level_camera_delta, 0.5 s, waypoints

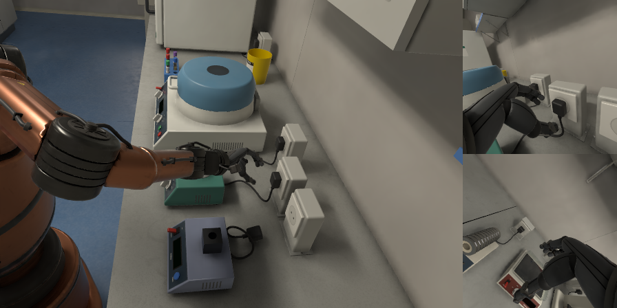R -431 376 83, 0 100 0, 15 0 -99, 81, tips 13 -10 103, 18 89 104, 3 90 105, -11 90 102. L 135 580 632, 72 70 -2, -28 27 -92, 47, tips 13 -10 105, 20 -69 105, 5 -69 105, -9 -34 55. Camera 730, 8 64 77, 99 -12 0

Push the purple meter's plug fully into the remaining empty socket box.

R500500500 L488480476520559536501t500500500i500499500m500499500r500500500
